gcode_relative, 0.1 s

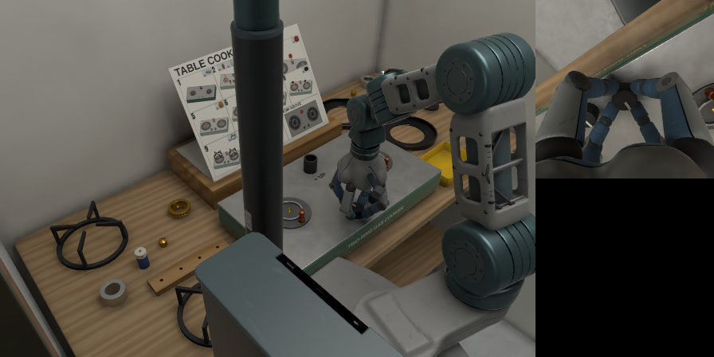R 308 281 97, 0 1 -100, -24 97 1, 29, tips 0 -24 155, 24 0 157, 0 24 156, -25 0 157. Base. Camera -338 -187 832, 49 60 -64, 76 -65 -2

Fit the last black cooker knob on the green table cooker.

G91 G1 X0.0 Y0.0 Z0.0 A0.0 B0.0 C0.0 S14.8
